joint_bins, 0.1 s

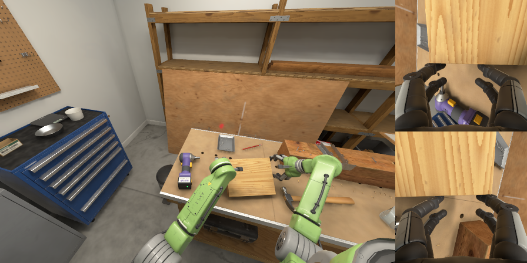R joints 42 -4 59 63 71 -117 3, 547 -444 99, 58 19 -79, 81 -1 59, 60, tips 18 -40 147, 18 37 147, -18 38 147, -18 -38 147. L joints -44 -6 65 55 13 -95 68, 546 -154 98, 58 -18 -79, -81 -1 -59, 60, tips 18 38 147, 18 -37 147, -18 -37 146, -18 38 147. Torso joints 744. Base. Camera 120 -7 703, 78 -4 -62, -5 -100 0

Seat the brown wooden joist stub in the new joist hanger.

132 122 125 137 133 140 116 123 128 128 128 128 128 128 128 128 128 128 128 128 124 121 125 138 111 141 126 131 128 128 128 128 128 128 128 128 128 128 128 128 128 128 128 128
